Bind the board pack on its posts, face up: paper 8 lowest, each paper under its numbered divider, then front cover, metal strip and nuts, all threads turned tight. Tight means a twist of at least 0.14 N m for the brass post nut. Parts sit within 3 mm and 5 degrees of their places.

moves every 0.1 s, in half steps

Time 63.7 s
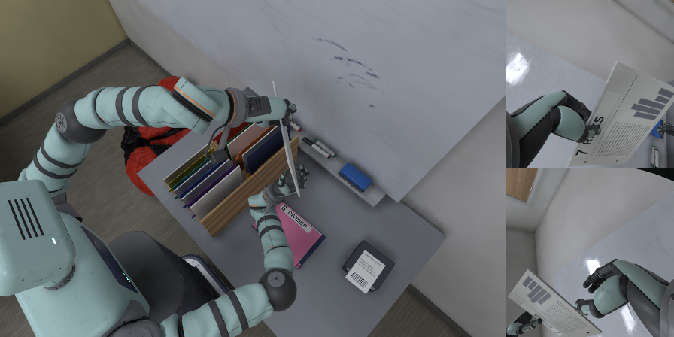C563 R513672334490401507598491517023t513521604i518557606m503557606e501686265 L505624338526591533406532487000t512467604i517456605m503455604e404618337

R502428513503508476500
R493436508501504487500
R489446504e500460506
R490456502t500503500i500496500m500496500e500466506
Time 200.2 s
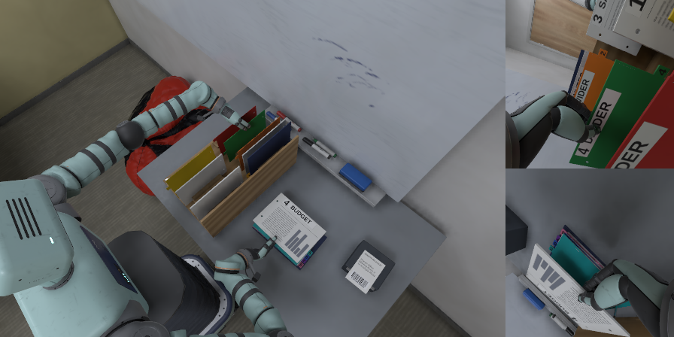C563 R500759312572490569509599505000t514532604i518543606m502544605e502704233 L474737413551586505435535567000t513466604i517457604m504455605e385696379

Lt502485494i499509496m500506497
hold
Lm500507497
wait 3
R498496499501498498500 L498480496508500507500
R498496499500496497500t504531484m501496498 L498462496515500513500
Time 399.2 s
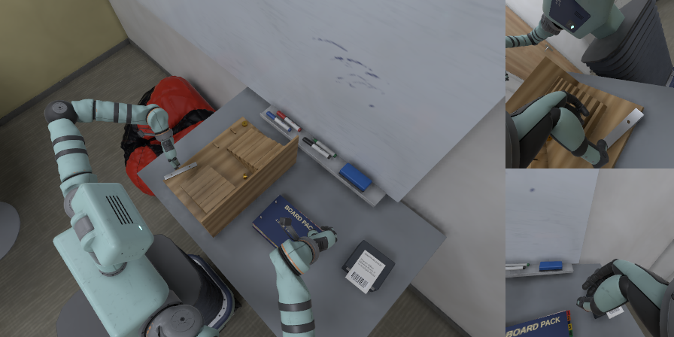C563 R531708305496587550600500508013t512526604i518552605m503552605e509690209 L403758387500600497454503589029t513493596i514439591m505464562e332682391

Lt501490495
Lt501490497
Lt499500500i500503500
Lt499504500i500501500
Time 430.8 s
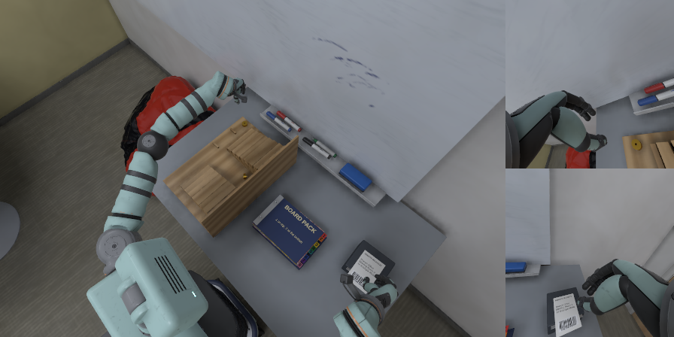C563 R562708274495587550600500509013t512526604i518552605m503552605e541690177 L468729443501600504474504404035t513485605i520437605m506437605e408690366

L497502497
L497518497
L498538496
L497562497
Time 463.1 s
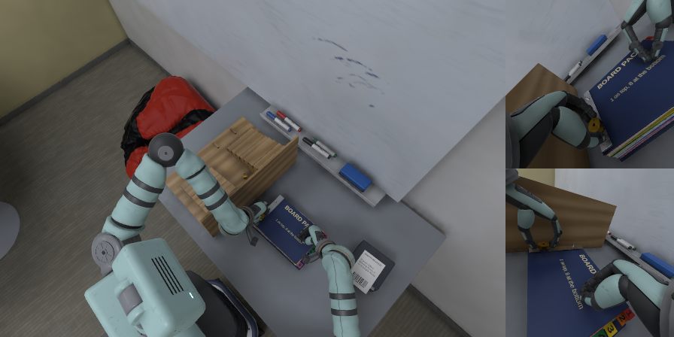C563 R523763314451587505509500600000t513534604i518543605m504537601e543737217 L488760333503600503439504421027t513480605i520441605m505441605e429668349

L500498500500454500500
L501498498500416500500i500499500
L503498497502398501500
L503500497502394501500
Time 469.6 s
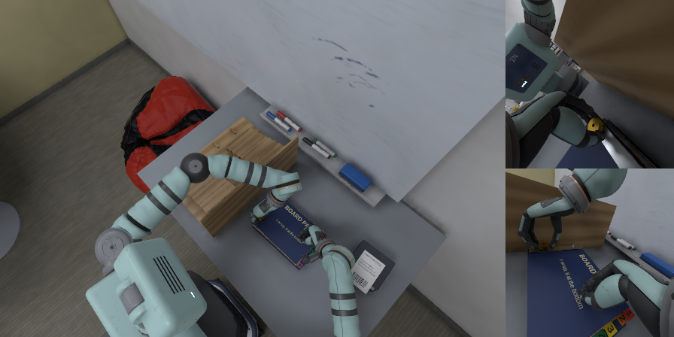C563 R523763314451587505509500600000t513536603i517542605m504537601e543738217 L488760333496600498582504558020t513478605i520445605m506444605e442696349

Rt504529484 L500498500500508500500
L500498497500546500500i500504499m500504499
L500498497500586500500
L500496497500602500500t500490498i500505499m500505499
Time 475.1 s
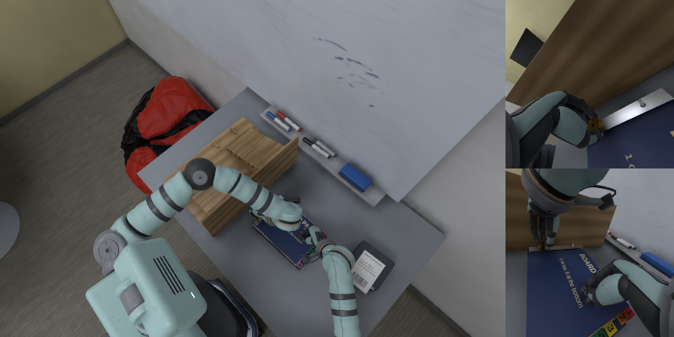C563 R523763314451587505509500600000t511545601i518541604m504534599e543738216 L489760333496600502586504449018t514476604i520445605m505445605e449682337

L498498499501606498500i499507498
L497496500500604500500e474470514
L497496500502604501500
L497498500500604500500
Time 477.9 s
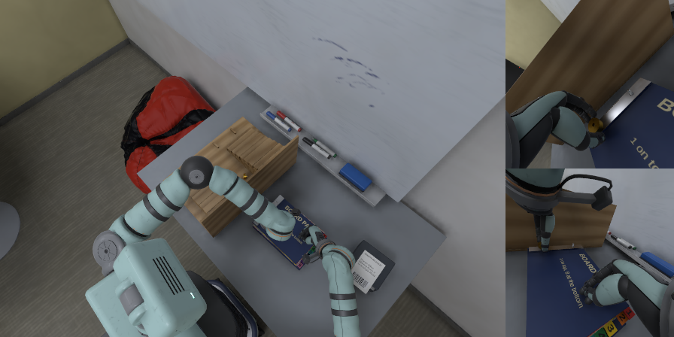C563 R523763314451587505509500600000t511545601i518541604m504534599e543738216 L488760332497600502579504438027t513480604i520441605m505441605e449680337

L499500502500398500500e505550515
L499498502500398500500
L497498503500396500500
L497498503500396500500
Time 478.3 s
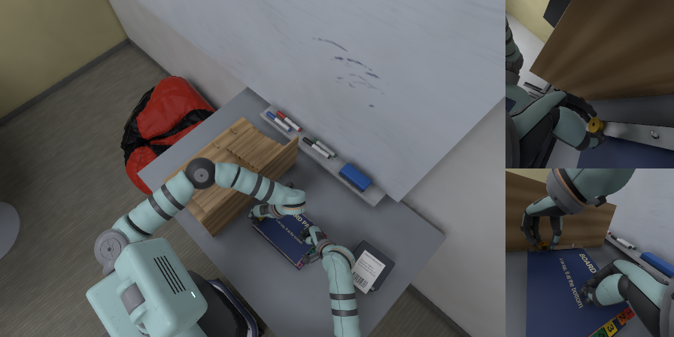C563 R523763314451587505509500600000t511545601i518541604m504533599e543738216 L489760333496600500599504514027t513480604i520441605m505441605e448690342

L497500500500404500500t500498500i500503500m500502500
L497500500500440500500t500495500i500505500m500504500
hold
Lt500496500i500504500m500504500
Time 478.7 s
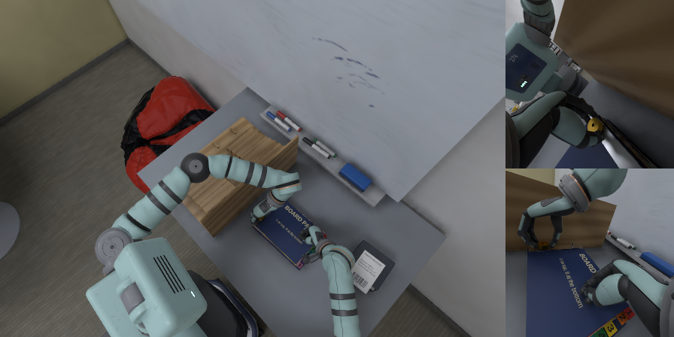C563 R523763314451587505509500600000t511545601i518541604m504533599e543738216 L488760333496600498582504557021t513478604i520444605m505444605e442696349

Li499501500m500501500
L498498499500500500500t501492498i499503499m500502499
Lt501486496i499506498m500504498
Li499506498m500505498
L498498499500508500500t501486496i499507498m500506498
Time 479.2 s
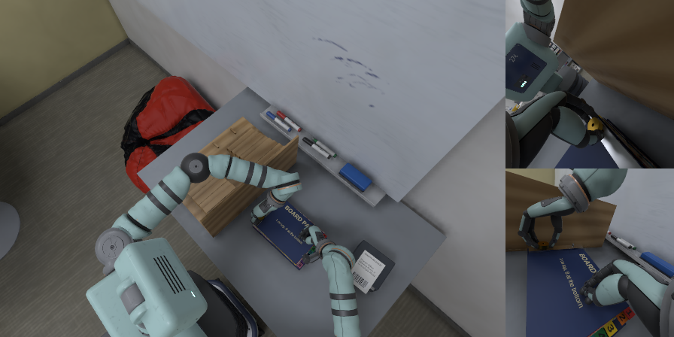C563 R523763314451587505509500600000t511545601i518541604m504533599e543738216 L488760333496600498582504557018t513476604i520446605m505445605e442696349

L498498499500546500500i499507498
L500498497500584500500
L500498497500602500500
L500498497500606500500
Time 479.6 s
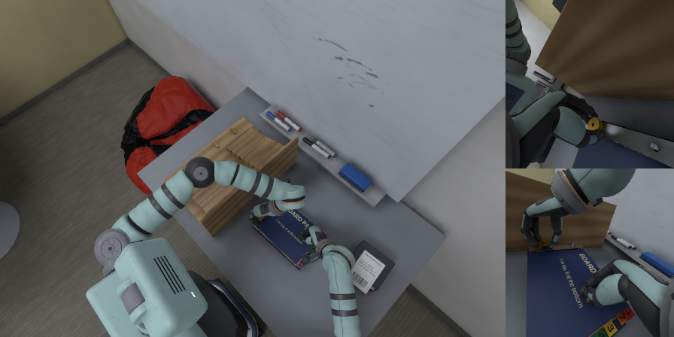C563 R523763314451587505509500600000t511545601i518541604m504533599e543738216 L488760333496600499600504507017t514476604i520446605m505445605e448690342

L498498499500606500500
L498498499500606500500
L498496499502606501500
L498496499501606498500e485466502
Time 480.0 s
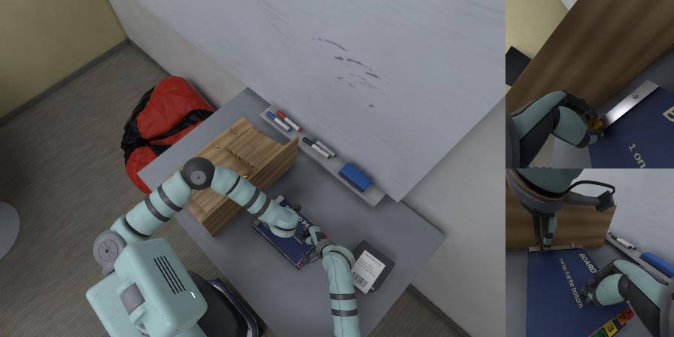C563 R523763314451587505509500600000t511545601i518541604m504533599e543738216 L488760333496600503573504432017t514476604i520446605m505445605e449679337

L497498500500604500500
L497498500500604500500
L497496500500604500500
L497496500500602500500
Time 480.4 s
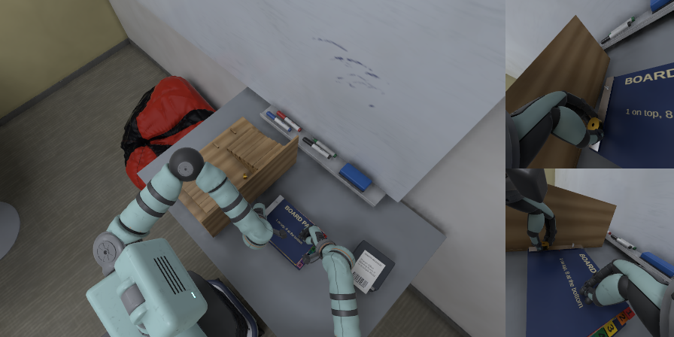C563 R523763314451587505509500600000t511545601i518541604m504533599e543738216 L488760332500600505501505400017t514476604i520446605m505445605e441672341

L499498502500602500500
L499498502498596499500t499490497i499505499m500504499
L497496500498558499500t500496499i500502499m500501499
L500496500500520500500t500501500i500499500m500499500
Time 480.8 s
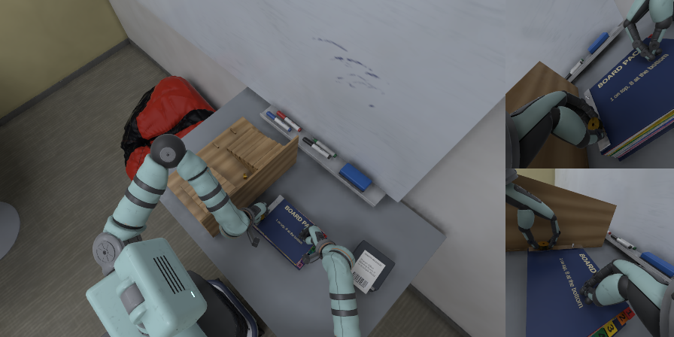C563 R523763314451587505509500600000t511545601i518541604m504533599e543738216 L488760332503600504440505420018t514476604i521445605m505445605e430668348

Lt500502500
L500498500t500502500i500499500m500498500
Lt500502500i500498500m500498500
Lt500502500i500498500m500498500
Lm500499500
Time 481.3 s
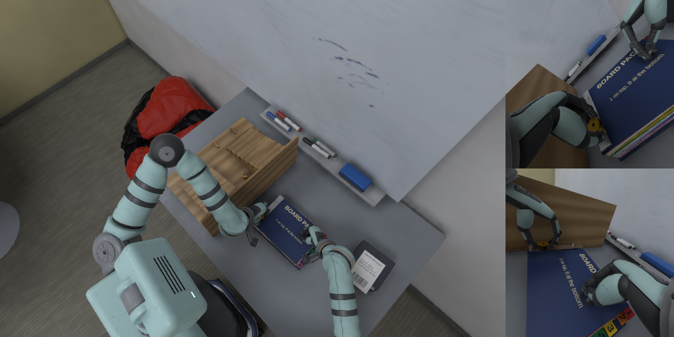C563 R523763314451587505509500600000t511545601i518541604m504533599e543738216 L488760332503600504439505421025t514480604i521443605m505442605e430668348

Li500498500
Lt499501500
Li499499500m500499500
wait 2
L500498500498454499500
L502498501498410499500
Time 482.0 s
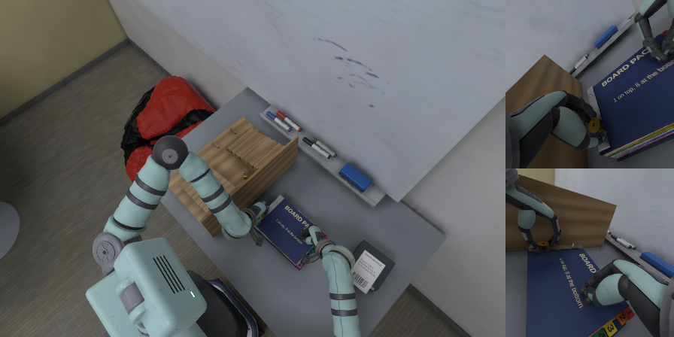C563 R523763314451587505509500600000t511545601i518541604m504533599e543738216 L488760333503600504450504413027t513480604i520441605m505441605e432669347

R498510499 L503498497500396500500
L501498498502394501500
R497510497 L500498500502394501500
R497512497 L500498500500394500500e539544483
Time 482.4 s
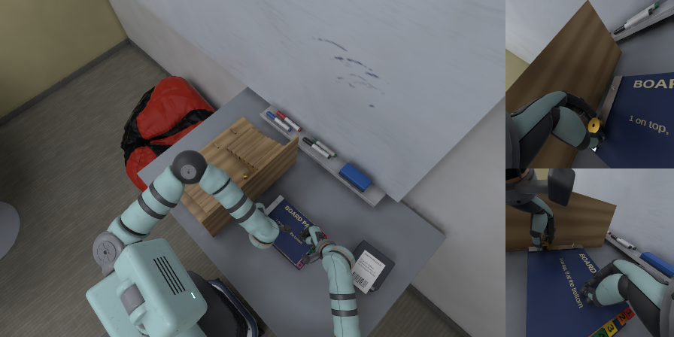C563 R523763314451587505509500600000t511545601i518541604m504533599e543738217 L488760333499600504538505408027t513480604i520441605m505441605e445674339

L500498500500394500500
L500500500500396500500
L500500500500396500500
L499498502500396500500
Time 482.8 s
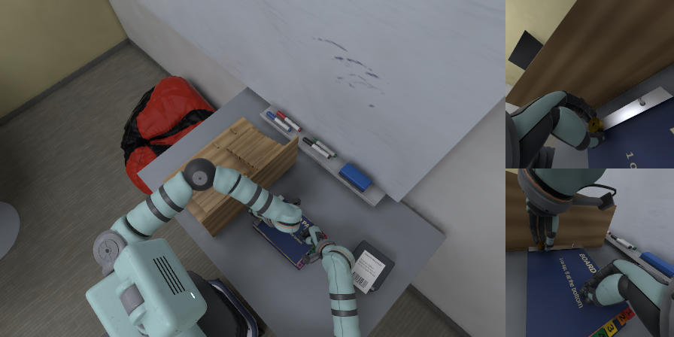C563 R523763314451587505509500600000t511545601i518541604m504533599e543738217 L488760332496600502593504465027t513480604i520441605m505441605e450683338

L497498503500398500500
L497500503498398499500
L499500502498396499500
L497498503500404500500t500497500i500502500m500502500
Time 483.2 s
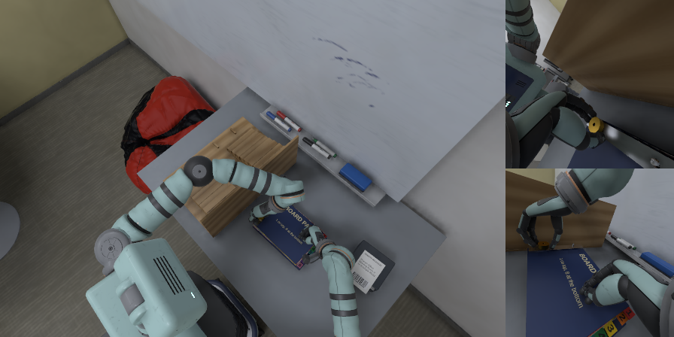C563 R523763314451587505509500600000t511545601i518541604m504533599e543738216 L488760332496600498591504542027t513480604i520441605m505441605e446693345

L497498503500442500500t500495500i500504500m500504500
L499500502500480500500i500504500m500504500
Lt500501500i500504500m500504500
Lt500497499i500501500m500501500
L498498499t501492498i500502499m500502499
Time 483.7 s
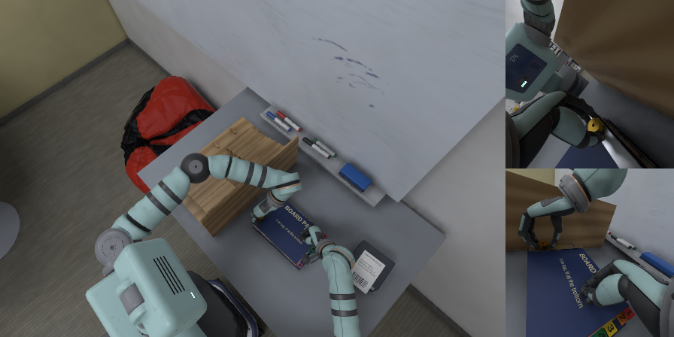C563 R523763314451587505509500600000t511545601i518541604m504533599e543738216 L488760333496600497582504558021t513478605i520445605m505444605e442696349

Lt501486496i499504498m500504498
hold
L498498499500508500500i499505499m500505498
L498498499500542500500t500487497i499506499
L500498497500576500500
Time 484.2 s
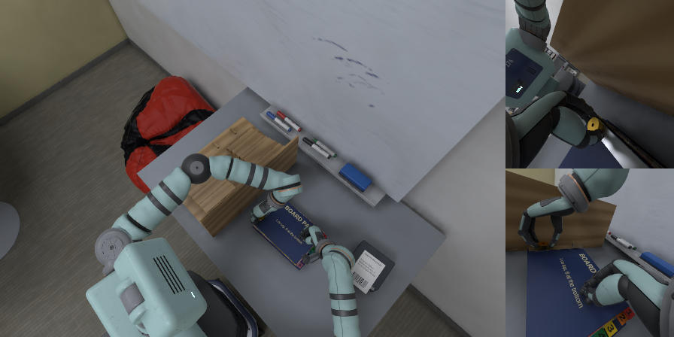C563 R523763314451587505509500600000t511545601i518541604m504533599e543738216 L488761333496600498589504545018t513476604i520445605m505445605e444694347

L500498497500592500500
L500498497500596500500t500487496m500505498
L498498499500598500500
L498498499502598501500
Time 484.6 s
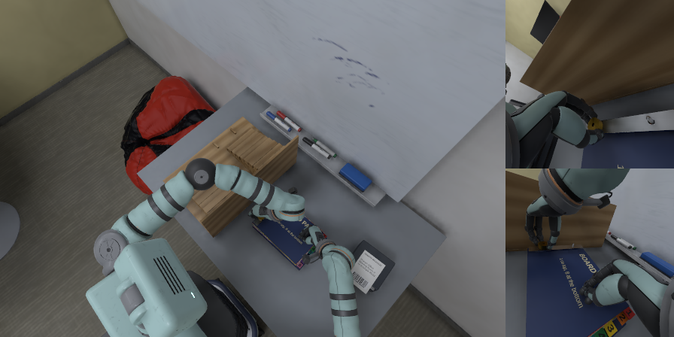C563 R523763314451587505509500600000t511545601i518541604m504533599e543738216 L488761333496600500597504476018t514476604i520445605m506445604e449686339

L498498499502596501500
L498498499500596500500e490466496
L497498500500598500500
L497498500500596500500
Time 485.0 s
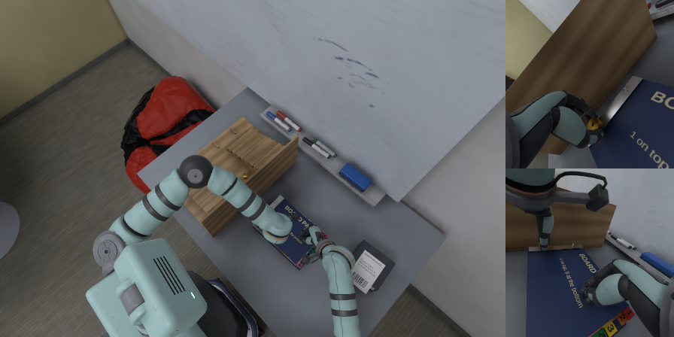C563 R523763314451587505509499600000t511545601i518541604m504533599e543738216 L489761333498600504555504417018t514476604i519445605m506445604e447677337

L497498500500596500500
L497496500500594500500e461474527
L497496500500578500500
L497498500500562500500
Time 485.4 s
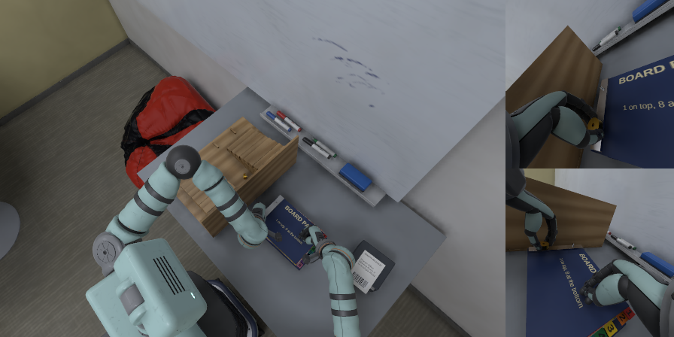C563 R523763314451587505509500600000t511545601i518541604m504533599e543738216 L488760332500600505490505401018t514476604i520445605m506445604e440671342

L497498500500556500500t498487496i500506498
L499498502500554500500
L499496502500554500500
L499496502500550500500t499491498i499504499m500504499
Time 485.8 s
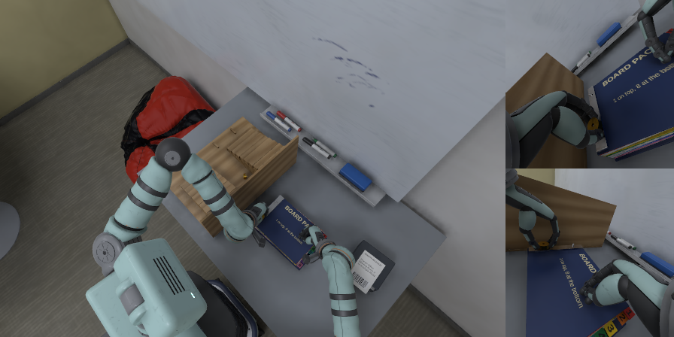C563 R523763314451587505509499600000t511545601i518541604m504533599e543738216 L488760332502600504450505413018t513475604i521446605m506444605e433669346

L499498502500530500500t500497500i499501500m500502500
Lt501501500i500499500m500500499
L499498502t500501500i500499500m500499500
Lt500502500i500498500m500498500
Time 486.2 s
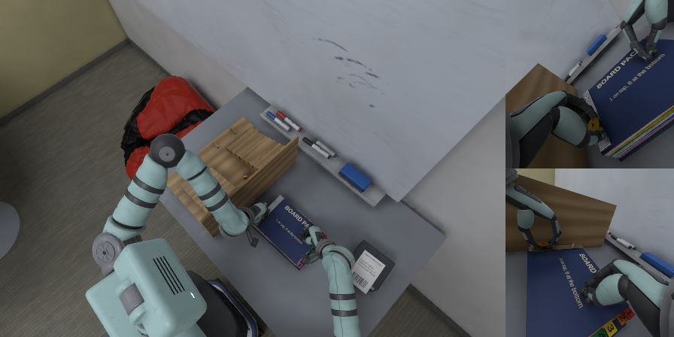C563 R523763314451587505509500600000t511545601i518541604m504533599e543738216 L488760332503600504439505421023t514478605i520443605m506442605e430669348

Li500498500m500498500
hold
Lm500500499
Lt500501500m500501500
Li500499500m500500501
Lt499502500
hold
Lm500499500
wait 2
L502498501498456499500
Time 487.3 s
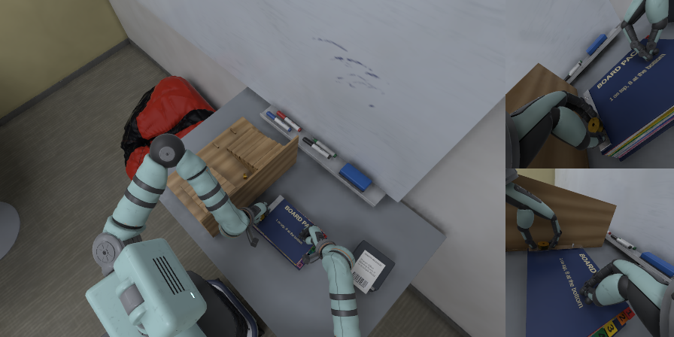C563 R523763314451587505509500600000t511545601i518541604m504533599e543738216 L488760333503600504443505418027t513480605i520441605m506441605e430669348

L502498501498410499500
L501498498500394500500
L501498498502400501500t500497500i500503500m500503500
L500500497502438501500t500494500i500505500m500505500
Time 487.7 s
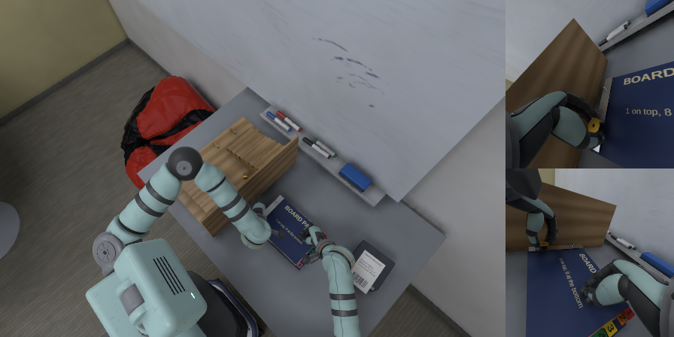C563 R523763314451587505509500600000t511545601i518541604m504533599e543738217 L488760333500600504507504400026t513480605i520442605m506441605e442672340

L498498499500478500500m500505500
Lt500495500i500505500
Lt500495499i499502500m500503499
Lt501485495i498507498m499507497
Lt502475490i498511496m499511495
Lt503474489i498513495m499512494
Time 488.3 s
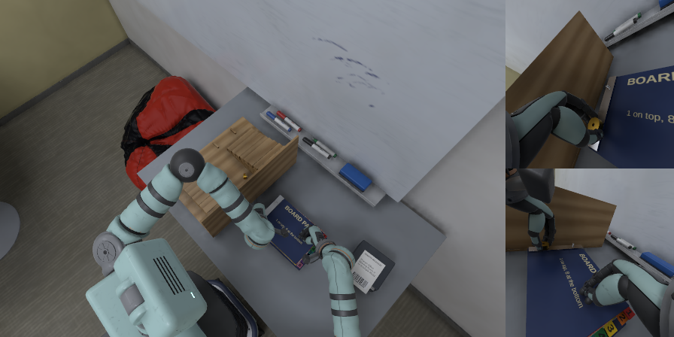C563 R523763314451587505509500600000t511545601i518541604m504533599e543738216 L488760332499600504516504401016t513475604i521446605m506445605e443673339

Lt503474489i498514495m500513494
Lm500513495
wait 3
L499498502500522500500
L499498502500546500500
L499498502500554500500
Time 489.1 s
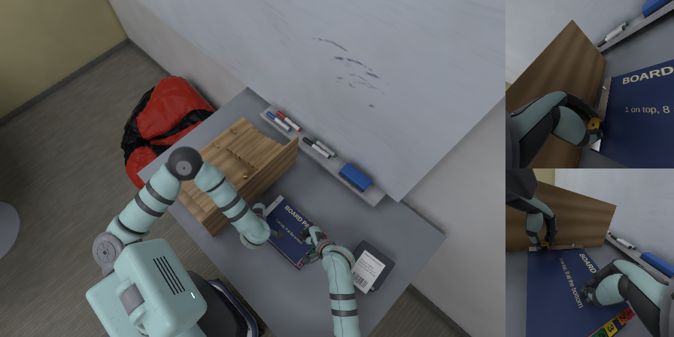C563 R523763314451587505509499600000t511545601i518541604m504533599e543738217 L488760332500600505499505400016t513475604i521446605m506446605e441671341

L499498502500554500500
L500498500500554500500
L500498500500554500500
L500498500500554500500
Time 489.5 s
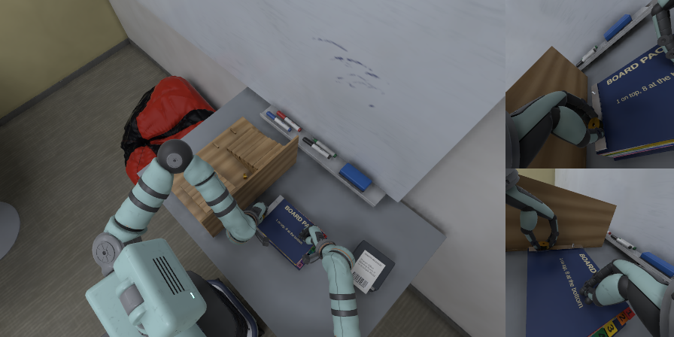C563 R523763314451587505509500600000t511545601i518541604m504533599e543738216 L488760332502600504459505409016t515475604i520446605m505446605e435669345

L500498500500550500500t499474489
L500498500500530500500
L501498498
L501498498500502500500
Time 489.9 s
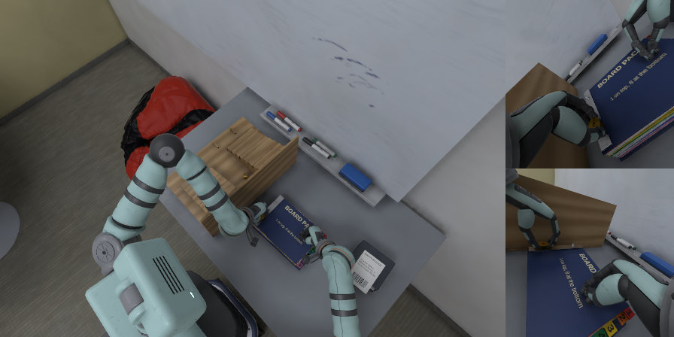C563 R523763314451587505509500600000t511545601i518541604m504533599e543738216 L488760333503600504439505421016t517475604i520446605m505447605e430668348

Lt495474489m500511495
Lt497480493i498511497m500508497
Lt498493498i499504499m500503499
Lt500501500i500499500m500499500
L501498498t500501500
Lt500501500i500498500m500499500
Lt500502500i500498500m500498500
Lt500504500i500496500m500496500
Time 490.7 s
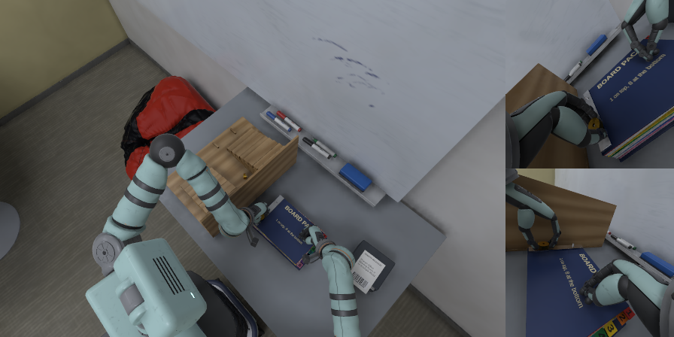C563 R523763314451587505509500600000t511545601i518541604m504533599e543738216 L488760332503600504439505421022t518478605i520443606m505444606e430668348

Li500498500
Lt499502500
Lt497501500
Lt496500500
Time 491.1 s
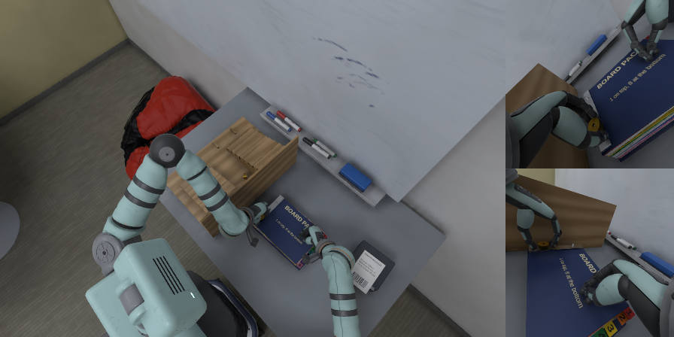C563 R523763314451587505509500600000t511545601i518541604m504533599e543738216 L488760332503600504439505421027t517481605i520441606m505441606e430668348

hold
hold
Lt499500500
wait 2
L500498500499474502500
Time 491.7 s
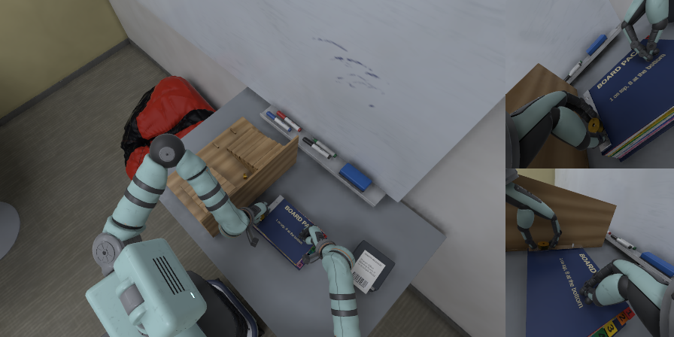C563 R523763314451587505509500600000t511545601i518541604m504533599e543738216 L488760333503600504442505419027t513481605i520441606m505441606e430668348

L500498500500448500500
L503498500500440500500
L500498500500444500500t499497500i500504500m500503500
L500498500500466500500t499494500i500506500m500506500
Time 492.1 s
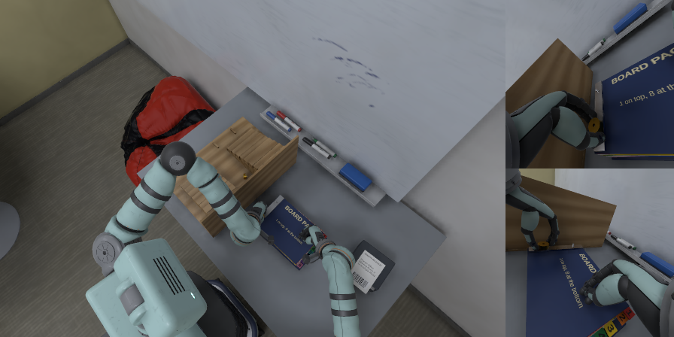C563 R523763314451587505509500600000t511545601i518541604m504533599e543738217 L488760332501600504479504402024t513480605i520443606m505442606e438670343

L500498500500488500500i500506500
Lt500495500i500506500m500506500
Lt501495499i499504499m500503499
Lt502484495i498508497m500507496
Lt503475490i498512495m499511494
Lt503473489i498514495m499512494
Lt504473489i498515495m499513495
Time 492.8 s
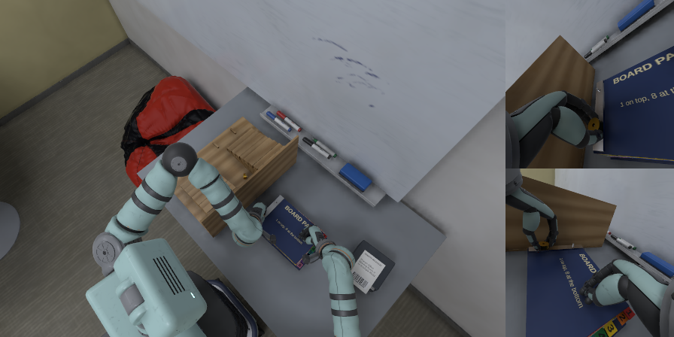C563 R523763314451587505509500600000t511545601i518541604m504533599e543738216 L488760332501600504482504402016t512475604i521447605m505446605e439670342

hold
hold
Lm500513494
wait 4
L499498502
hold
hold
L499498502500518500500e488504514
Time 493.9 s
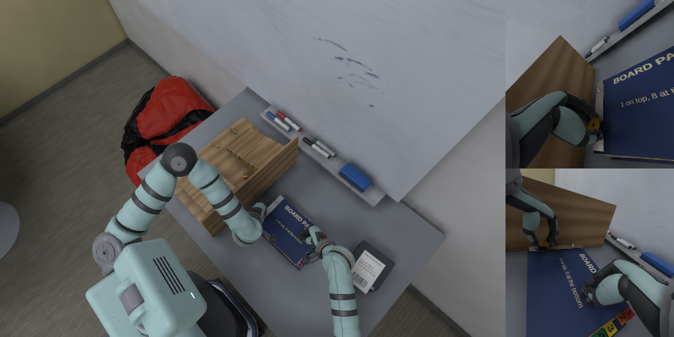C563 R523763314451587505509499600000t511545601i518541604m504533599e543738217 L488760332501600504479504402016t512476604i521448605m506446605e439670342

L499498502500536500500
L499498502500540500500
L499498502500540500500
L500498500500540500500
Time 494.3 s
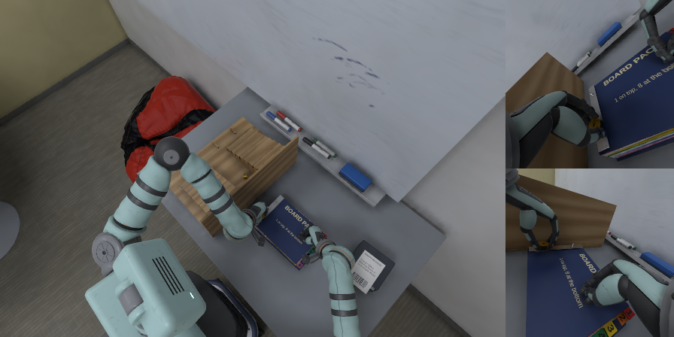C563 R523763314451587505509500600000t511545601i518541604m504533599e543738216 L488760333502600504451504413016t517476605i521447606m505448605e433669346

L500498500500538500500t499474489m499510495
L500498500500524500500
Lt495474489i497515494
L501498498500502500500
hold
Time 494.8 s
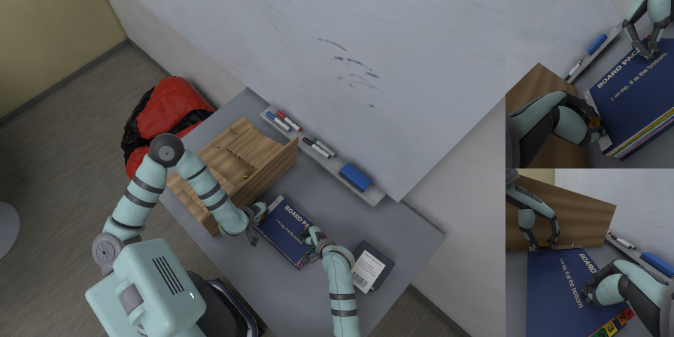C563 R523763314451587505509500600000t511545601i518541604m504533599e543738216 L488760333503600504439505421015t519475604i520446606m504448604e430669349

L500498500t497481493i497512496m501507497
Lt498493498i499504499m501502499
Lt500501500i500499500m500499500
Lt500501500i501499500m500498500
Lt499501500i500498500m500498500
Lt499502500i500498500m500498500
Lt498504500i500495500m500495500
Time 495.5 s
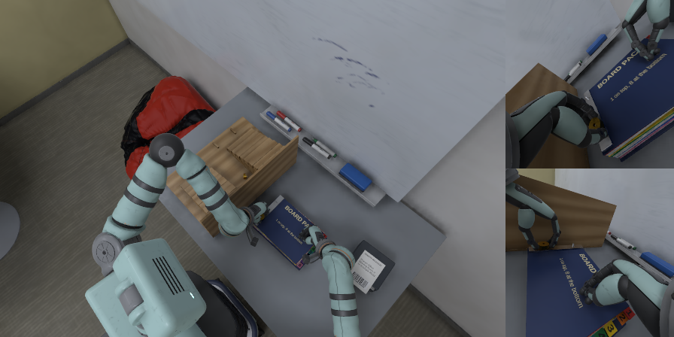C563 R523763314451587505509500600000t511545601i518541604m504533599e543738216 L488760333503600504439505421021t519478604i521443606m504445605e429669349

Lt496504500i500497500m501495500
Lt495502500
Li499500499
hold
Lt498499500
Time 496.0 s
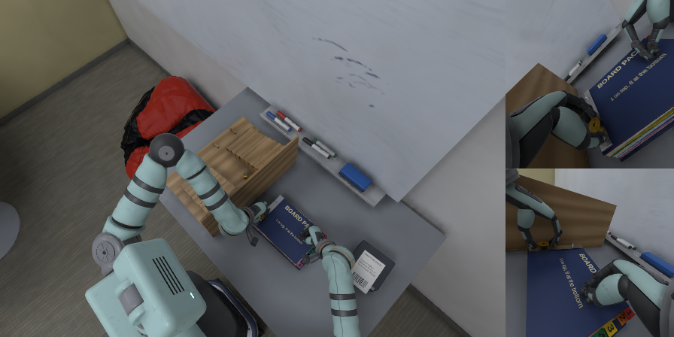C563 R523763314451587505509500600000t511545601i518541604m504533599e543738216 L488760333503600504439505421027t513481604i520441605m505441605e429669349

hold
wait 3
L500498500500466500500
L500498500500430500500
L501498498500418500500
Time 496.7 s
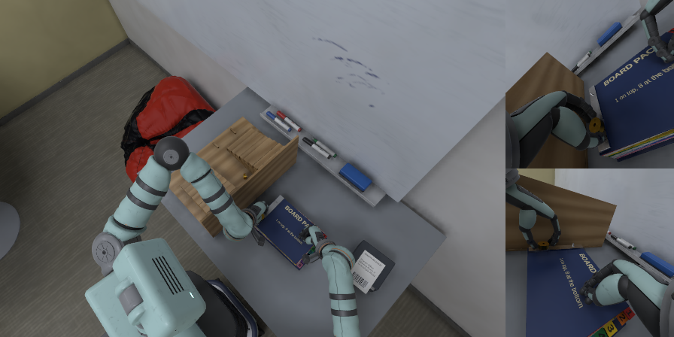C563 R523763314451587505509500600000t511545601i518541604m504533599e543738216 L488760333502600504454504411027t513480604i520441605m505441605e435670346

L501500498500424500500t500497500i500502500m501502500
L500500497500454500500t500495500i500507500m501507500
L500498500i500509500m500504500
Lt500501500i500504500m500504500
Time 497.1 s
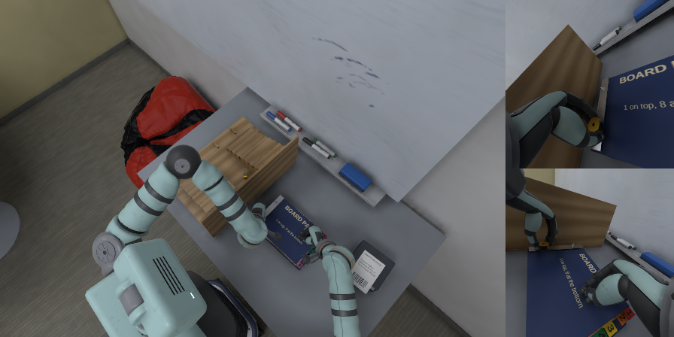C563 R523763314451587505509500600000t511545601i518541604m504533599e543738217 L488761333500600504497504400020t513478605i520445605m506444605e441672342

L499498502500500500500t501494498i500501499m500502499
Lt502482495i499505498m500506498
Lt502476492i498508497m499508496
Li498509497
Lt502476491i498510497m499510496
Lt502474489i498512496m500511496
L499496502t503472488i498513495m500512495
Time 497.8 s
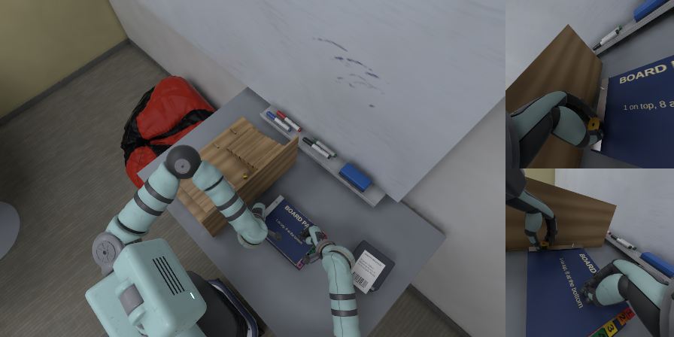C563 R523763314451587505509500600000t511545601i518541604m504533599e543738216 L488761332500600504497504400017t513475604i519446605m505446605e441672341

hold
Lt502472488
L499498502500504500500
L499498502500518500500
L499496502500532500500
L499498502500540500500
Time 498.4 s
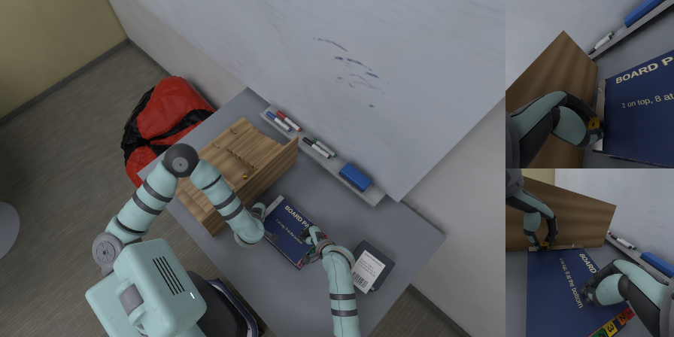C563 R523763314451587505509499600000t511545601i518541604m504533599e543738217 L488761332501600504488504401017t514476604i519446605m505447604e439671343

L499498502500542500500
L502496501500542500500
L503498500500542500500t500473488i499515495m500510495
L501498498500542500500
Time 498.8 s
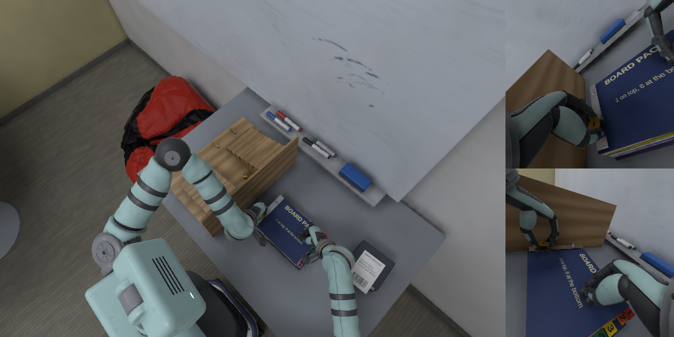C563 R523763314451587505509500600000t511545601i518541604m504533599e543738216 L488761333502600504455504411016t515475604i519445605m504447604e433669346

L500498500500540500500
L500498500500524500500t497473488
L501498498500508500500
Lt494474488
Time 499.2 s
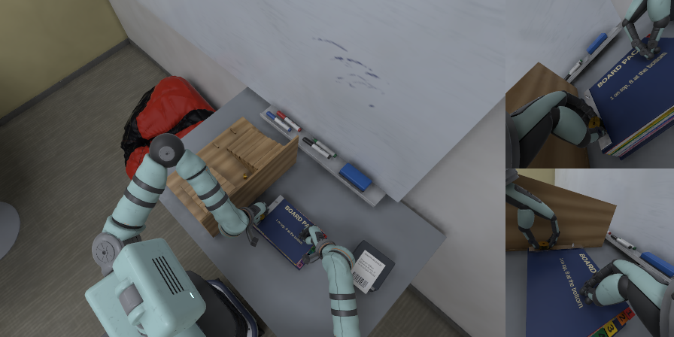C563 R523763314451587505509500600000t511545601i518541604m504533599e543738216 L488761333502600504440504420016t517475604i519445605m504448604e430669349

hold
L500498500500500500500
hold
Lt493474488
